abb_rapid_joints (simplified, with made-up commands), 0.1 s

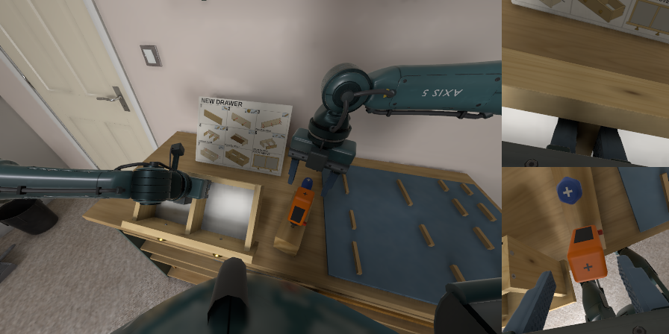R joints 117 48 -106 121 -70 83 102, 367 -161 254, -3 5 -100, -54 -84 -2, 66. L joints 94 46 -111 126 37 -58 81, 474 107 157, 63 -24 -74, -34 -94 1, 14. Torso joints 464. Base. Head -5 42. Camera 114 -7 548, 74 -7 -67, -9 -100 0
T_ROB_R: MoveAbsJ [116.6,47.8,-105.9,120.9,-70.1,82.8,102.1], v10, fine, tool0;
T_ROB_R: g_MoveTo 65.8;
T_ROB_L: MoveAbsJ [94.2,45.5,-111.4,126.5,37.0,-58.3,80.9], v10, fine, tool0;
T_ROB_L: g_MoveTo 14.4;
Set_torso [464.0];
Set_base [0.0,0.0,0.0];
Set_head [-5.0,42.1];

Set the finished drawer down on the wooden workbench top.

T_ROB_R: MoveAbsJ [116.9,47.8,-106.9,121.2,-70.3,82.1,102.1], v40, fine, tool0;
T_ROB_L: MoveAbsJ [95.1,40.2,-112.4,117.6,50.3,-56.2,73.4], v400, fine, tool0;
T_ROB_L: g_MoveTo 0.4;
Set_torso [466.5];
Set_head [-5.2,42.1];
